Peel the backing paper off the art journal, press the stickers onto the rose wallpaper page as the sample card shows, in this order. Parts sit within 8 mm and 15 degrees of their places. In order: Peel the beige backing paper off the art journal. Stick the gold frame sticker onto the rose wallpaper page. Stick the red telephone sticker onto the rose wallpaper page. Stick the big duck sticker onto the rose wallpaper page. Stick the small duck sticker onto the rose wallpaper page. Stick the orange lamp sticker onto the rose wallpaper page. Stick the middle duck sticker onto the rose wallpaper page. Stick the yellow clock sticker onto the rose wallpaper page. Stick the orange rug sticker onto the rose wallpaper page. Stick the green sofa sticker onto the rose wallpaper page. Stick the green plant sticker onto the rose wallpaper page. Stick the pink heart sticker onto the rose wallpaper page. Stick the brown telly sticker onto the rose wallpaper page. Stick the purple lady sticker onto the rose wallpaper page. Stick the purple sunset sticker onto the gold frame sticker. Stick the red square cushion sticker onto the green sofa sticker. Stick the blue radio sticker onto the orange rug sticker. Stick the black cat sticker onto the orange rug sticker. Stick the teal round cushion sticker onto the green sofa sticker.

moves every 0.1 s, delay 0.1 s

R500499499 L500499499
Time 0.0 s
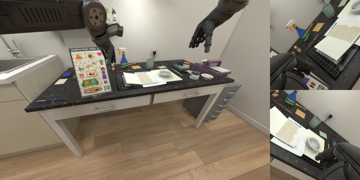C534 R560514342500600500501500600080t513490603i518589604m503590605r489590602l476588586e592497256 L473534354500600500499500400081t513510603i518411604m503410605r489410602l476412586e421500275 E500533

R499498499 L500498499
R499496499e499496501 L500496499e500497501
R499492499e500492501 L499492499e500493501
R500487498e500487501 L499487499e500487501
R500482498e500483501 L499482499e500483501
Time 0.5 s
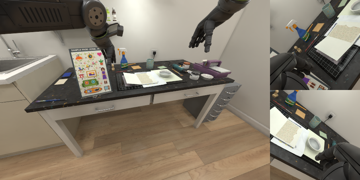C534 R560514342500600500501500600080t513490603i518589604m503590605r489590602l476588586e592497256 L473533354500600500499500400081t513510603i518411604m503410605r489410602l476412586e421500275 E500533

R500477498e500478501 L500477499e501478501
R499472499e499474502 L500472499e501475501
R499468499e498472502 L500468499e501472501
R499465499e497470502 L500466498e501471501
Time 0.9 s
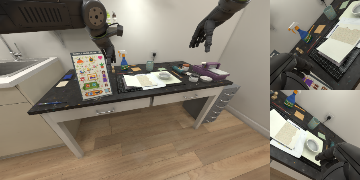C534 R560513342500600500501500600080t513490603i518589604m503590605r489590602l476588586e592496256 L473533354500600500499500400081t513510603i518411604m503410605r489410602l476412586e421499275 E500533

R500466499e498470502 L499466498e501471501
R500467499e498470502 L499467499e501471501
R500469499e499471501 L499469499e501471501
R500470499e499471501 L500471499e501471501
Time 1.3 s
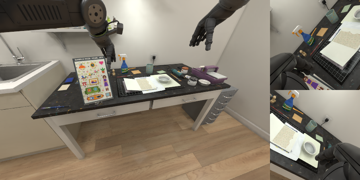C534 R560512342500600500501500600080t513490603i518589604m503590605r489590602l476588586e591497256 L473532354500600500499500400081t513510603i518411604m503410605r489410602l476412586e421500275 E500533

R500471499e499471501 L500471499e501472501
R499472499e500472501 L500472499e500472501
R499471499e500472501 L499471499e500472501
R499470499e500471502 L499470499e500472501
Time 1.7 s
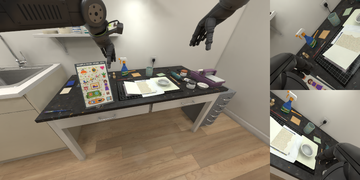C534 R560512342500600500501500600080t513490603i518589604m503590605r489590602l476588586e591495256 L473532354500600500499500400081t513510603i518411604m503410605r489410602l476412586e421498275 E500533

R500470499e500471501 L499470499e500471501
R500470498e500471501 L500469499e501471501
R500471498e500471501 L500471498e501471501
R500470498e499471501 L500470498e501471501
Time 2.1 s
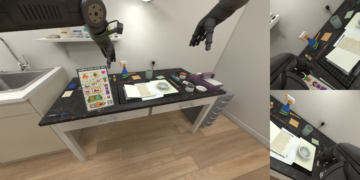C534 R560512342500600500501500600080t513490603i518589604m503590605r489590602l476588586e591496256 L473532354500600500499500400081t513510603i518411604m503410605r489410602l476412586e421498275 E500533

R499470499e499471501 L499471499e500472501
R499471499e499471502 L499471499e500472501
R499470499e499471502 L499470499e501472501
R499471499e500472501 L500471499e501472501
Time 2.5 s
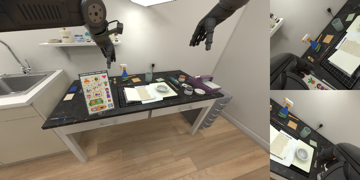C534 R560512342500600500501500600080t513490603i518589604m503590605r489590602l476588586e591497256 L473532354500600500499500400081t513510603i518411604m503410605r489410602l476412586e421500275 E500533

R500470499e499472501 L500470499e501472501
R500471498e500472501 L500471498e500472501
R500471498e500472501 L499471498e500472501
R499471498e500472501 L499471498e500472501
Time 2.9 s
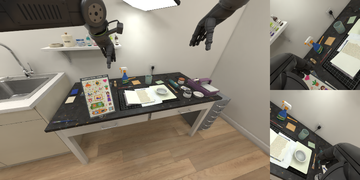C534 R560512342500600500501500600080t513490603i518589604m503590605r489590602l476588586e591496256 L473532354500600500499500400081t513510603i518411604m503410605r489410602l476412586e421498275 E500533

R499470499e499472502 L499471499e501472501
R499471499e499472502 L500471499e501472501
R500472499e499472501 L500472499e501472502
R500472499e500472501 L500471499e501472501
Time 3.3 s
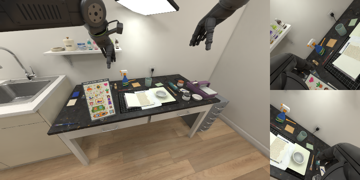C534 R560512342500600500501500600080t513490603i518589604m503590605r489590602l476588586e591496256 L473532354500600500499500400081t513510603i518411604m503410605r489410602l476412586e421498275 E500533

R500471498e500472501 L499471499e500472501
R499470498e499472501 L499471498e500472501
R499471498e499472501 L499471498e500473501
R499471499e499472502 L500472498e501473502
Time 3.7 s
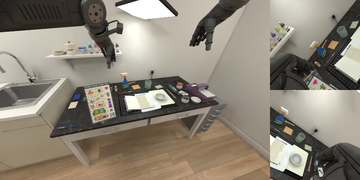C534 R560512342500600500501500600080t513490603i518589604m503590605r489590602l476588586e591496256 L473532353500600500499500400081t513510603i518411604m503410605r489410602l476412586e421498275 E500533

R500472499e500472502 L500472499e501473502
R500474499e501472501 L500475499e500473502
R500478498e502474500 L499478499e499474501
R499483498e502479501 L499483498e499479501
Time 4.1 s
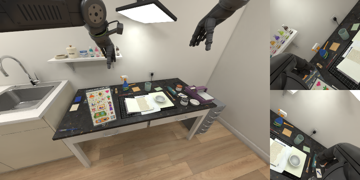C534 R560512342500600500501500600080t513490603i518589604m503590605r489590602l476588586e591497256 L473532354500600500499500400081t513510603i518411604m503410605r489410602l476412586e421500275 E500533

R499487498e501486501 L499487498e500486501
hold
hold
hold
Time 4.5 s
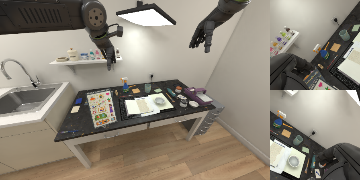C534 R560514342500600500501500600080t513490603i518589604m503590605r489590602l476588586e592497256 L473534353500600500499500400081t513510603i518411604m503410605r489410602l476412586e421500275 E500533

L500498499
hold
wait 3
Ri498500500m500490501r500495501l500499500
Ri497500500m500463490r500472498l501485506
